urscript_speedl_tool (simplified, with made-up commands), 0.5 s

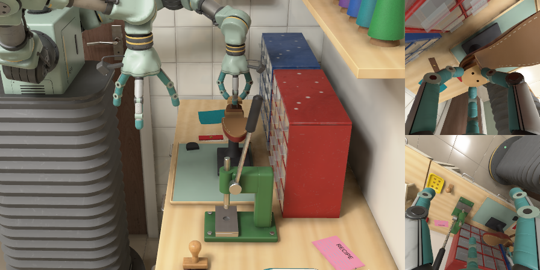R -142 488 1096, 0 100 0, 3 0 100, 142, tips 0 -82 147, 71 41 147, -71 41 147. L 98 642 1521, 0 100 2, -3 2 -100, 38, tips 0 27 146, 24 -13 146, -24 -14 146. Base. Camera 868, 0 46 89, 100 1 0

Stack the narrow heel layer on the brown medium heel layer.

right: speedl(in_tool([0.001, 0.001, 0.000, 0.00, 0.00, 0.00]), a=5)
right: rq_move(0)
right: set_thumb([0.000, 0.000, 0.000])
right: set_index([0.000, 0.000, 0.000])
right: set_middle([0.000, 0.000, 0.000])
left: speedl(in_tool([-0.002, 0.000, 0.012, 0.00, 0.00, 0.00]), a=5)
left: rq_move(213)
left: set_thumb([0.000, 0.000, 0.000])
left: set_index([0.000, 0.000, 0.000])
left: set_middle([0.000, 0.000, 0.000])
set_base([0.000, 0.000, 0.000])
